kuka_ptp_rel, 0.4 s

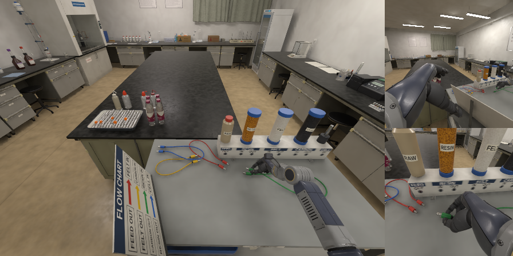R joints 68 39 -70 81 47 -49 34, 580 -301 81, 20 51 -84, 91 -42 -4, 3, tips 16 34 124, 16 60 125, 7 45 62, -10 43 55, -22 41 51. L joints 100 55 -17 91 120 -108 0, 261 442 451, 36 -71 -61, -86 0 -50, 96, tips 15 12 123, 21 -106 124, 4 -106 125, -13 -107 122, -28 -104 102. Torso joints 750. Base. Head 0 38. Camera 119 1 704, 79 0 -61, 1 -100 0

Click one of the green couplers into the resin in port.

R: PTP_REL {A1 -10.94, A2 -5.88, A3 5.96, A4 3.69, A5 -33.14, A6 -8.42, A7 40.25}
R: GRIP(0.0)
R: SET_thumb({thumb_x 1.2, thumb_y 11.3, thumb_z -5.1})
R: SET_index({index_x 2.1, index_y -10.1, index_z -5.9})
L: PTP_REL {A1 -0.01, A2 -0.01, A3 -0.01, A4 0.05, A5 0.00, A6 0.02, A7 0.03}
